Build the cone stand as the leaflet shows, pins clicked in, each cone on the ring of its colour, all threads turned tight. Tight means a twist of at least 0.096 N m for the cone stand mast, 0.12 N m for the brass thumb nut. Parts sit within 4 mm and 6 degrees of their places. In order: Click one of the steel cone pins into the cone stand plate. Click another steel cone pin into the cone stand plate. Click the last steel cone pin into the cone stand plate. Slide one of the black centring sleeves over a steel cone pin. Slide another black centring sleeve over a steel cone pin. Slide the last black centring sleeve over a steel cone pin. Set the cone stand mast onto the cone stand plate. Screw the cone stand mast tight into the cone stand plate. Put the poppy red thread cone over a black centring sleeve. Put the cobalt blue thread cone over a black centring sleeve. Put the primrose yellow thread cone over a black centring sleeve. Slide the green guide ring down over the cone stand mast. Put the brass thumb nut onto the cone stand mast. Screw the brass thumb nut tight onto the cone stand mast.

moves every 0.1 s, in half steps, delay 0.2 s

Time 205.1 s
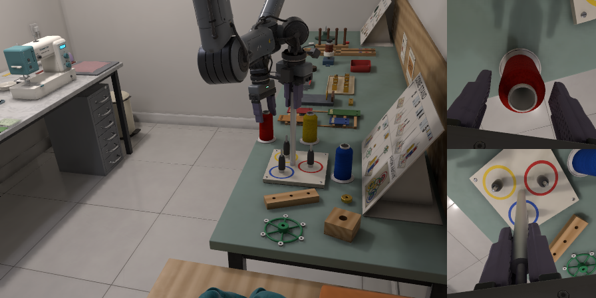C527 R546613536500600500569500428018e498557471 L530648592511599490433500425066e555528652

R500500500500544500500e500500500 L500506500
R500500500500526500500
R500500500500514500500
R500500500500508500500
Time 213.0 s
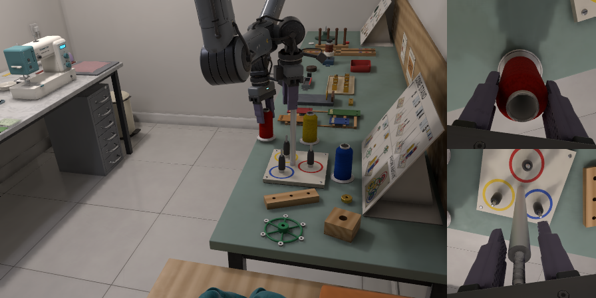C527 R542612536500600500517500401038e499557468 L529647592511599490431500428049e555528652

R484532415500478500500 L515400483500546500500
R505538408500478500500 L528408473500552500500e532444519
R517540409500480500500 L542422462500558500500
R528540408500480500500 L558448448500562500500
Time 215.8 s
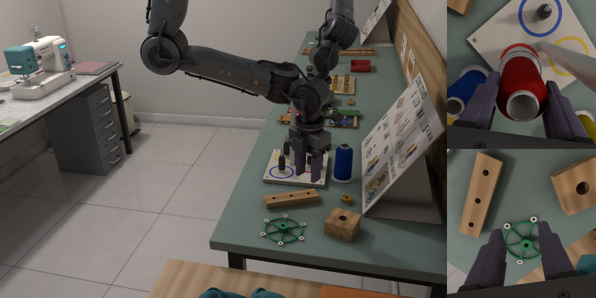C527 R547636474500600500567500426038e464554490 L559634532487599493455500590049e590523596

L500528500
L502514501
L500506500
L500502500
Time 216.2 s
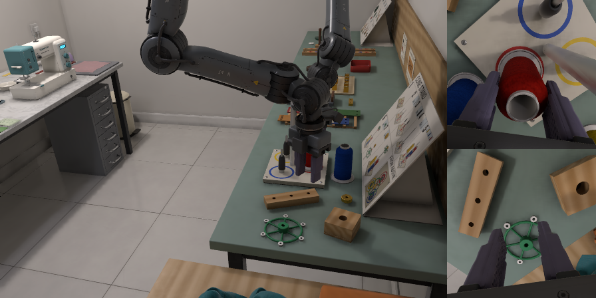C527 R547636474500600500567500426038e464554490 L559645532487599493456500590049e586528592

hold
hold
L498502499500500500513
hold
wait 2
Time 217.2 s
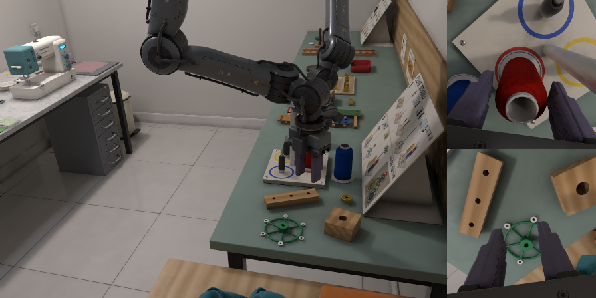C527 R547636474500600500567500426038e464554490 L559646532487599493456500590062e585529592

R505498505498494499500 L502456509500480500500
R511492513498482501500 L503432518500468500500
R525484530495464503500 L508426538500450500504
R540474551491444502500 L512440561500430500500
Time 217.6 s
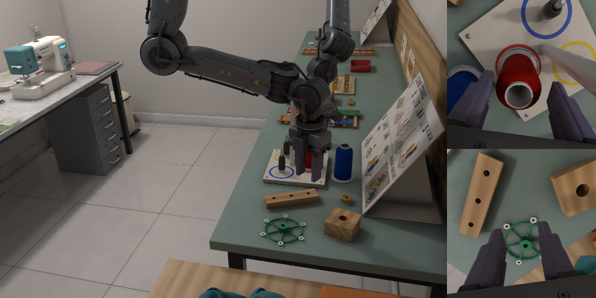C527 R547636475500600500570500428038e464554489 L559639534488599492446500584062e587527596

R549472570489426503500 L512462582500420500500
R555474580488412505500 L513480595500422500500
R560484583486406504528 L517490602500424500500
R565494587485402502500 L516494606499426502500
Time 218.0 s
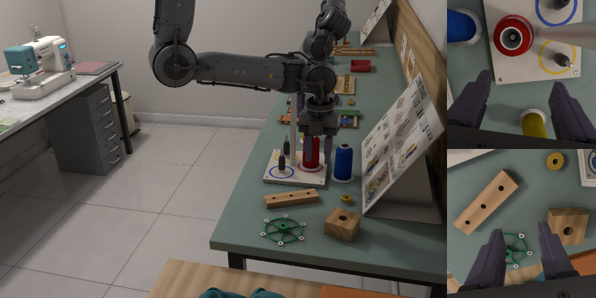C527 R556630487500600492595498468038e470556472 L562628548494599487411500545066e587522617

R567508587486402498500 L516498604499424502500
R569520588487404494500 L516502600500418500500
R562528582490414493500e582492511 L513516587500420500500
R553528571491428493500 L511534565500428500500
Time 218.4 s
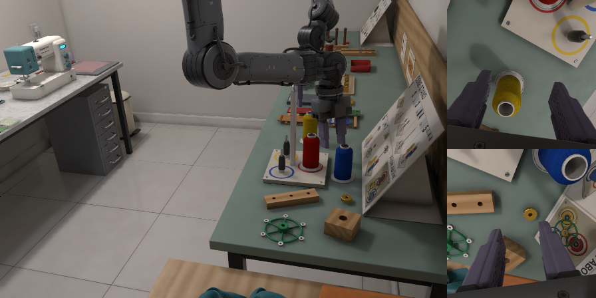C527 R571630505509598482591499540047e491557464 L566626571501599485401500488066e578517643

R540522551495446496500 L507544541500444500500
R524514534499466498500 L502538521500464500500
R512508518501482498500 L502524507501480498500
R506504508500492500500 L501514498501490498500
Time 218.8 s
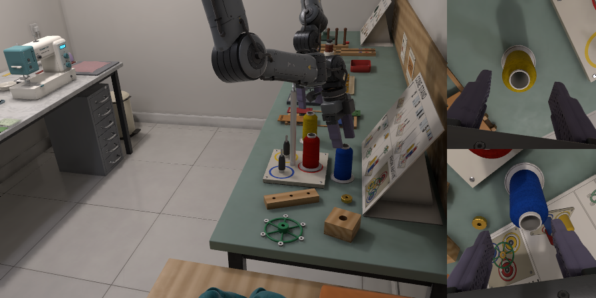C527 R581636518521596483562500579066e507555467 L568634584508599488418500442066e569515653

L501506498500496500500
L500502500
L500500500500500500500
L498500499
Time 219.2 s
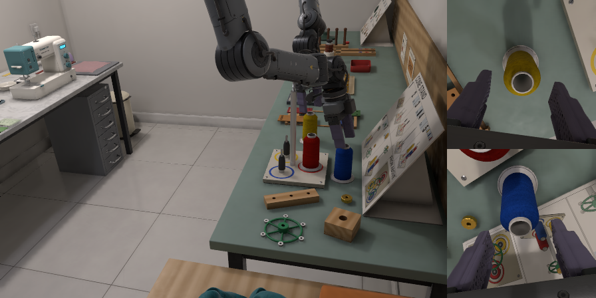C527 R582637520523596484557500582066e509555468 L568636584510599489423500436066e568517652

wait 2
R500514500
R500532500
R498548501
R499556502
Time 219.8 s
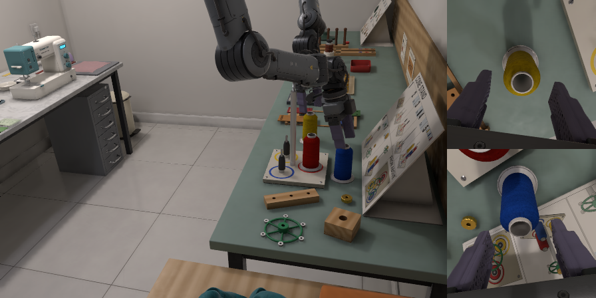C527 R582638520523596484557500582066e509555468 L568636584510599489423500436066e568517652

R500544500
R500526500
R498514499
hold
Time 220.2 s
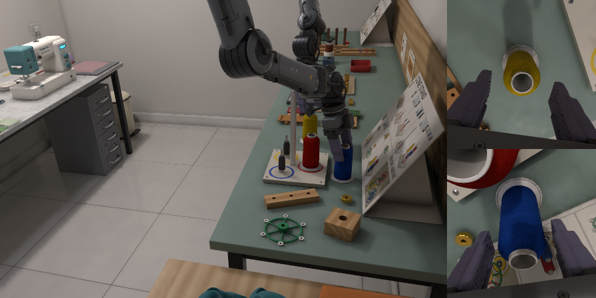C527 R582648520523596484557500582066e511555473 L568636584510599489423500436066e568517652

R500502500
R500500500500498500477
hold
hold
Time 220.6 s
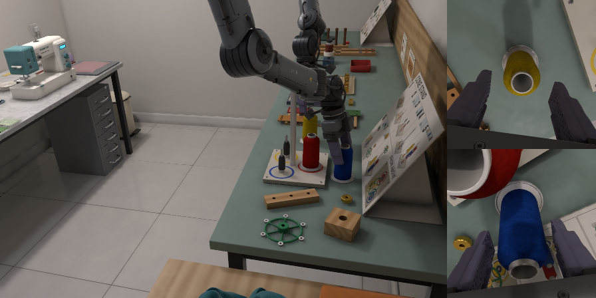C527 R582650520523596484557500582066e511555474 L568636584510599489423500436066e568517652

hold
hold
hold
R500502500
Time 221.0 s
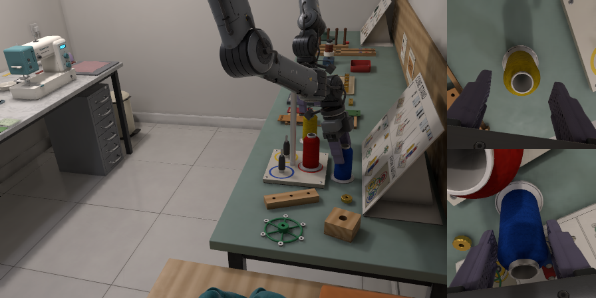C527 R581650520523596484556500583052e511555473 L568636584510599489423500436066e568517652

R501488502500498500500
R503468505500496500500
R506438508500488500500
R508412508500482500500
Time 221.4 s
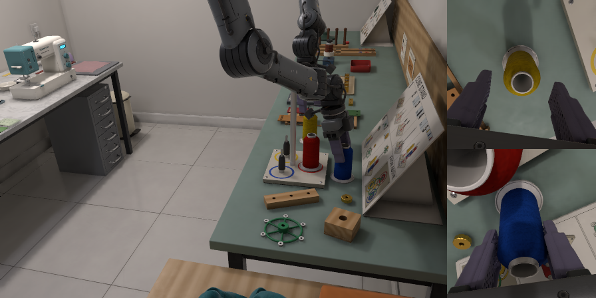C527 R582649520523596484556500583049e511555473 L568636584510599489423500436066e568517652

R511398511500478500500
R511396513500476500500
R505396512500474500500
R497398510500472500500
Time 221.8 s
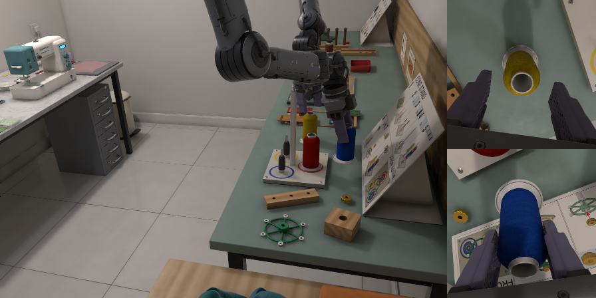C527 R583631522525596488545500589049e508555466 L568636584509599489423500436066e568517652

R477410500498468499500
R457426490498466499500
R429462478500466500500
R411494471500468500500
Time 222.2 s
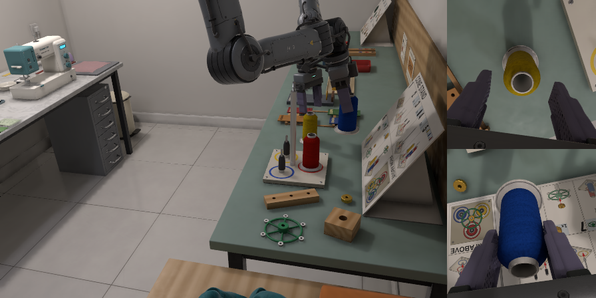C527 R582609524527596493524500597049e503555463 L568636584510599489423500436066e568517652

R402520471499474502500
R405532477499480502500
R405540490500480500500
R408544501500478500500e538460415
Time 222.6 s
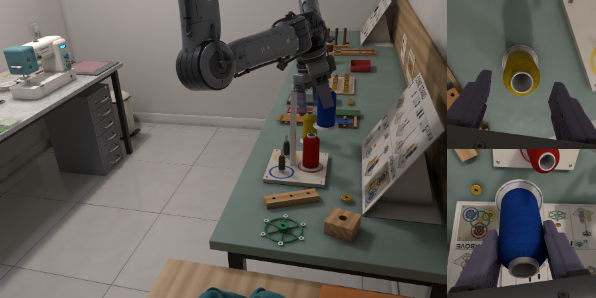C527 R564606518528596500501500600049e488554451 L568636584509599489423500436066e568517652

R419550521500474500500e563470447
R433552539502472501500e565484483
R449544542501478502500e550496506
R471530529499486502500e534502514
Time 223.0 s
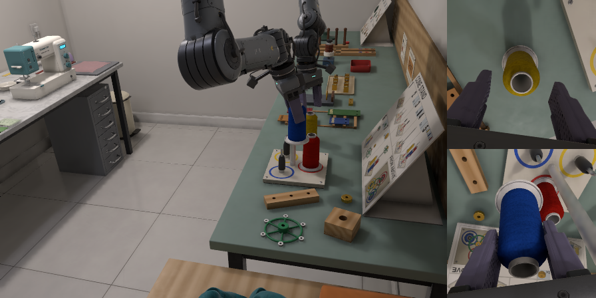C527 R544615519528596504483501599049e495546434 L568636584510599488423500436066e568517652

R486516519500492500500e515504513
R491508510500496500500
R496502505
hold
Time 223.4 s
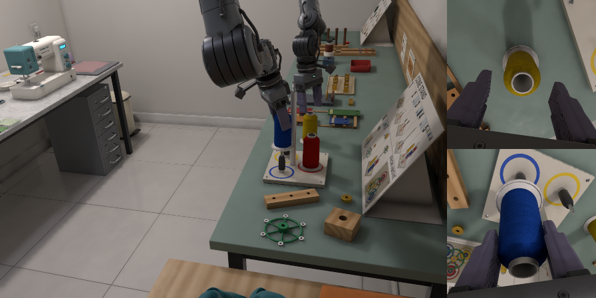C527 R536623526527596508471500596049e504545436 L568636584510599489423500436066e568517652

hold
hold
R500514500 L500514500
R500532500 L500532500
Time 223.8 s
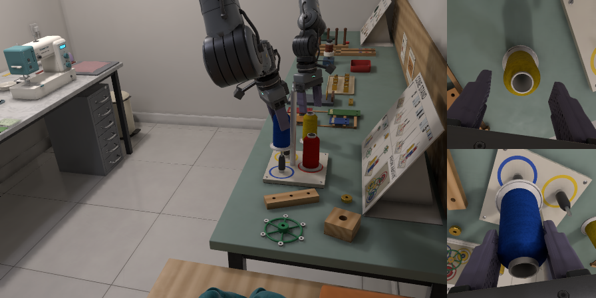C527 R536623526527596508471500596049e504546437 L568636584510599489423500436066e568517652

R501554498 L498550499
R501570498 L501556498
R500574500 L499544498
R498568499e510510524 L500526500500500500476
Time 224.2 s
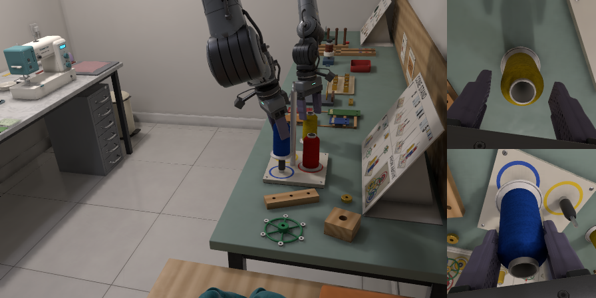C527 R536632526527596508471500596049e505546438 L568645584509599489423500436066e568521649

R499548502 L499514502
R502526501 L500506500
R498514499
hold
